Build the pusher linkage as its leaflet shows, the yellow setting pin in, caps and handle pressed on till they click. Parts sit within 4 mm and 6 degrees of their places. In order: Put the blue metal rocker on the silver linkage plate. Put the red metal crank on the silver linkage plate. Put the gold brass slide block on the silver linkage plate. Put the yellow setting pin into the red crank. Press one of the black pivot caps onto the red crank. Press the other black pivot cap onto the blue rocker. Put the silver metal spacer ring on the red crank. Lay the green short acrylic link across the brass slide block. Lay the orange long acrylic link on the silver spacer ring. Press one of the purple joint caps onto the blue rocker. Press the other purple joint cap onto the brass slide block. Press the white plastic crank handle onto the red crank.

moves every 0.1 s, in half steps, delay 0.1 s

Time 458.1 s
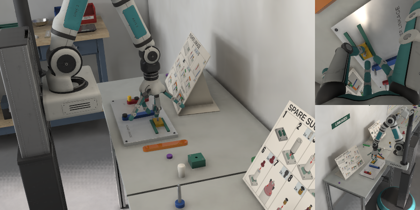C525 R482683620500600500462500592033t500476646i613463629m515520647r486520646l387464629e439530604

R514488491500502500500
R533480481500506500500
R562486466500512500500
R583496454500516500500
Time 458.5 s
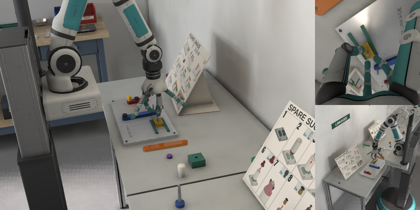C525 R487681618500600500465500593033t500476646i613463629m515520647r486520646l387464629e440530602

R596500446500518500500
R599498445500518500500t500499500m500501500r499501500
R597498447498518499500
R597498447498518499500
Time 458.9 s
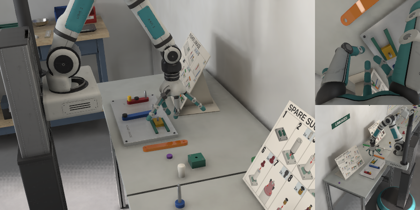C525 R508681607499600501477499597034t500475646i613463629m515520647r485520646l387464629e452536598

R597500447498518499500
R597500447501518498500
R597498447501518498500
R597498447498518499500
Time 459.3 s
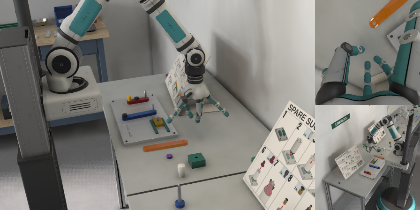C525 R529681596499600501491499600035t500475646i613463629m515521647r485521647l387464629e463543593

R597498447498518499500
R597498447498518499500
R596498448500518497500
R597500450500518497500
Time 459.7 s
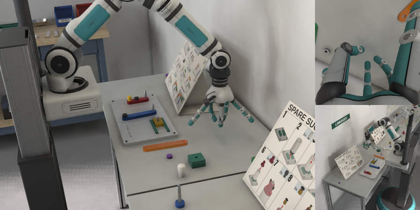C525 R551681585499600500504500600035t500475646i613463629m515521647r485521647l387464629e474554588

R597500447500518500500
R596504448500518500500
R590514452500518497500
R584522456500516497500
